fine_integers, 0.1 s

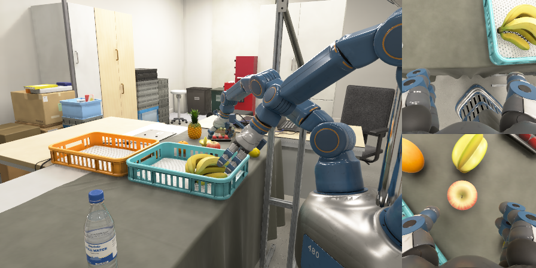R 156 -829 115, 6 -36 -93, -98 -19 1, 92, tips 0 -58 116, 15 56 118, -15 57 117. L 357 -217 222, 40 -39 -83, -70 -72 0, 115, tips 0 72 115, 15 -71 117, -15 -71 118. Camera 717 531 516, -31 -91 -26, -95 32 0
15573,-82883,11495,22160,-18167,4178,9194,0,-5820,11617,1524,5610,11763,-1523,5657,11720,35661,-21668,22160,26003,-10567,7941,11460,0,7195,11522,1539,-7069,11744,-1519,-7080,11753

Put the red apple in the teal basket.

15843,-83082,11562,22141,-18211,4333,9222,0,-5756,11599,1524,5589,11747,-1523,5600,11766,35650,-21665,22171,26005,-10567,7941,11460,0,7188,11528,1539,-7057,11752,-1519,-7056,11693
